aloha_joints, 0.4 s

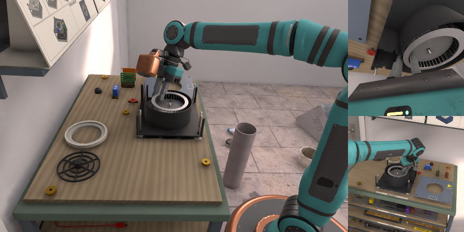R joints 30 -1 102 24 76 -87, 621 -223 95, 25 31 -92, -79 62 0, 20. Camera 528 585 560, 3 -83 -56, -99 -8 7
[0.526, -0.020, 1.788, 0.423, 1.327, -1.524, 0.19]

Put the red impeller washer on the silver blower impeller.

[0.535, -0.005, 1.704, 0.415, 1.411, -1.564, 0.19]
